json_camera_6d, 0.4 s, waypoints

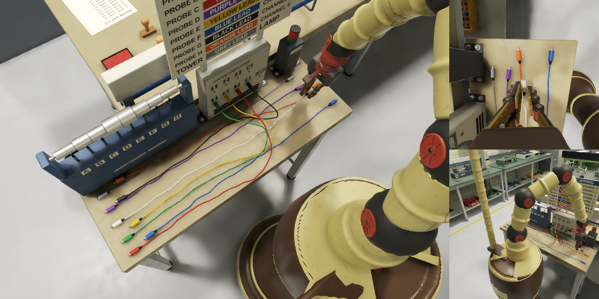R 295 -203 1086, -7 29 95, 65 74 -18, 12. Camera 986, 2 -40 -92
{"arm": {"position": [0.295, -0.203, 1.086], "rotation": [0.756, -0.608, 0.241, 0.650, 0.738, -0.181], "gripper": 0.012}}

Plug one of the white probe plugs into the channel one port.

{"arm": {"position": [0.248, -0.219, 0.991], "rotation": [0.393, -0.853, 0.343, 0.916, 0.395, -0.069], "gripper": 0.000}}
